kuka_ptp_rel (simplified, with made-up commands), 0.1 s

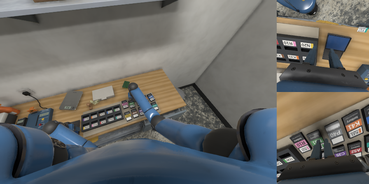R joints -28 22 73 0 -95 -155, 514 16 68, 0 1 -100, 4 -100 -1, 13. L joints 59 -5 112 5 -103 -46, 266 490 89, 11 0 -99, -20 98 -2, 42. Torso joints 757. Base. Camera 100 -4 869, 54 -3 -84, -6 -100 0

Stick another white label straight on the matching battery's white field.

L: PTP_REL {A1 3.28, A2 2.45, A3 -4.11, A4 -0.84, A5 0.88, A6 -3.41}
